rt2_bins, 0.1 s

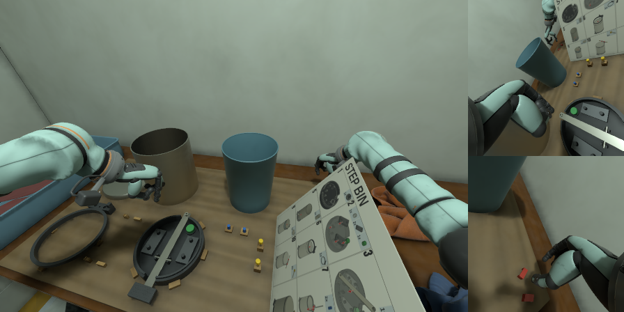R 739 -130 892, -1 0 -100, 84 54 -1, 18, tips 13 18 104, 13 61 105, 5 36 63. L 421 299 1015, 0 0 -100, -87 50 0, 0, tips 18 -37 67, 14 -41 105, 5 -36 62. Base. Camera 183 26 1333, 79 24 -56, 26 -96 -5

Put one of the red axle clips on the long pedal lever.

0 128 128 122 128 128 128 196 128 128 128 128 128 128 128 128 128 128 128 128 128 128 128 255 128 128 128 128 128 128 128 128 128 128 128 128
